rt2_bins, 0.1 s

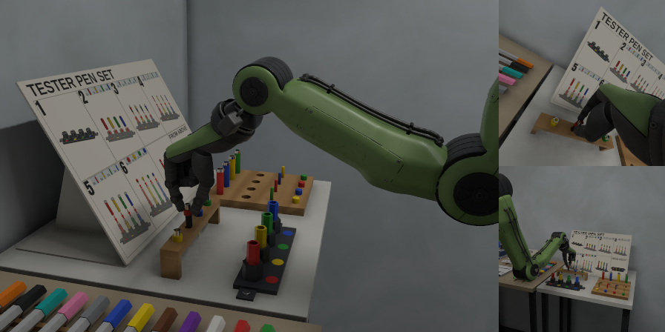R 564 -202 934, 4 -1 -100, 99 -13 4, 2, tips 15 35 124, 17 60 126, 7 45 66, -10 41 57. Camera 269 366 1208, 31 -90 -31, -94 -34 3

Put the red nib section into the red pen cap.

0 125 129 138 128 128 128 254 128 128 128 128 128 128 128 128 128 128 128 128
